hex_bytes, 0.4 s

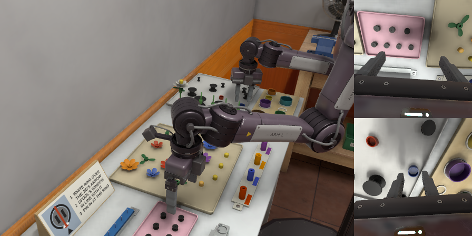R 288 617 1216, 0 100 0, 100 0 2, 36. L 39 571 621, 0 100 0, 43 0 90, 110. Base. Camera 662, 2 51 86, 100 -5 0

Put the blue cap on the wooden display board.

80280889D800800800AC0800800800800800800000800800800
